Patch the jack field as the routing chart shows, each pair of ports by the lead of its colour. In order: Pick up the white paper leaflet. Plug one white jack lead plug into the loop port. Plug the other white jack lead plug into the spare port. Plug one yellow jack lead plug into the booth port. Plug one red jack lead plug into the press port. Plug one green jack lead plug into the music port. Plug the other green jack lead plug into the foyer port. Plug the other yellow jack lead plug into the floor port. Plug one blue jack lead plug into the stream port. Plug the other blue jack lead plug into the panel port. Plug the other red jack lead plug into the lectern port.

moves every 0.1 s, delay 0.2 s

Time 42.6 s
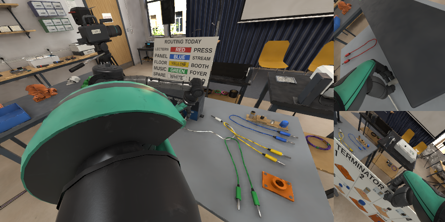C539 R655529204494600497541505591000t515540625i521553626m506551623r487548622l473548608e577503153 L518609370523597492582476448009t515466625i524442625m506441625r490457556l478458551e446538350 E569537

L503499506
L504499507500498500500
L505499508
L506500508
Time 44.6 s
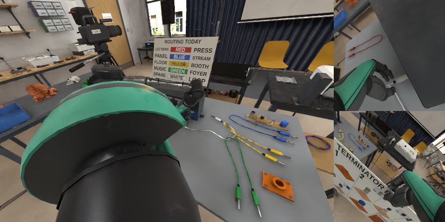C539 R655529205494600497541505591000t515540625i521553626m506551623r487548622l473548608e577503153 L516609366524597494587476457022t514472625i523435625m506435625r490459559l478459554e445537349 E569537

Ll500500502
Lr500500502
L500500500500497500500t500494500i500505500m500505500r500501502l501501502
L500500499500491500500
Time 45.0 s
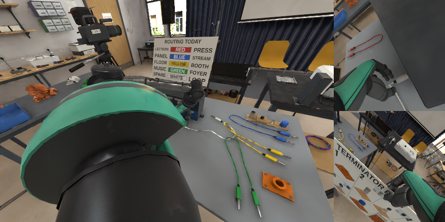C539 R655529205494600497541505591000t515540625i521553626m506551623r487548622l473548608e577503153 L516609366524597494587476457022t515472625i523435625m507434625r490459564l478460558e445537349 E569537

L500500499500487500500t500494500i500505500m500505500
L499500500500486500500t500495500i500505500m500505500
L499500501500489500500t500495500i500505500m500505500
Rt499534482m499489493 L500500500500494500500t500495500i500506500m500505500
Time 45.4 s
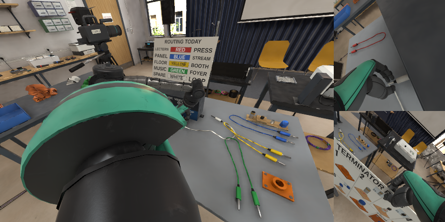C539 R655529204494600497541505591000t515540625i521553626m506551623r487548622l473548608e577503153 L516609365524597497592476468011t515466625i523440626m507440625r490460566l479461560e446538350 E569537

L501499501t500494500i500506500m500506500
Rm500490494 L502499503t500493500i500506500m500506500
Ri498476488m501492496 L503500505t500492499i500503499m500507499
Rm500491495 L504500507t501495499i500501499m499508499
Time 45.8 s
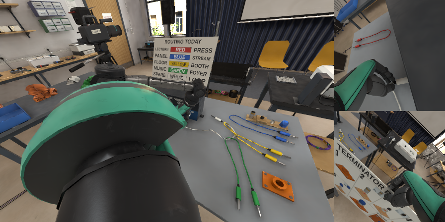C539 R655529204494600497541505591000t515540625i520553626m504550623r487548622l473548608e577503153 L516609366524597499594476475002t514462626i524446626m507444627r490460566l479461560e447538350 E569537

Ri498477488m499489493 L505500508t502491497i499506498m499506497
Rm501491495 L506500510t503484494i497510497m499508495r500499498l500499498
Rm502494496 L507500511t504476491i496514495m499511493r500500497l501500497
L508500512t505475490i496515494m499512493r500500497l501500497
